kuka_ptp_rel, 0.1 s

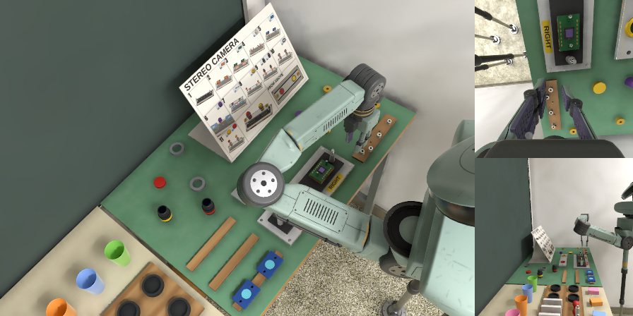R joints -11 110 71 125 63 93 -6, 419 -301 929, 0 0 -100, 92 -38 0, 28. Torso joints 589. Base. Camera 323 447 2007, 30 -45 -84, -91 -40 -11

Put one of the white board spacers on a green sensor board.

PTP_REL {A1 3.16, A2 -0.25, A3 1.52, A4 -0.39, A5 1.28, A6 -1.18, A7 -1.69}
